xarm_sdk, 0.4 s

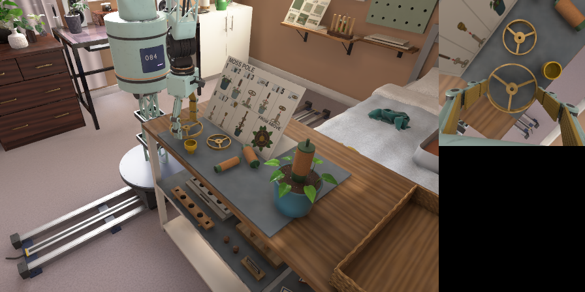R 521 -76 57, 0 0 -100, 52 -85 0, 138. Camera 1377 -596 698, -62 51 -60, 62 78 2
arm.set_servo_cartesian([521.4, -75.6, 56.9, 179.8, -0.1, 31.5])
arm.set_gripper_position(667)

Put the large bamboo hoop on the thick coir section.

arm.set_servo_cartesian([562.1, -71.0, 141.3, 180.1, 0.3, 39.1])
arm.set_gripper_position(630)
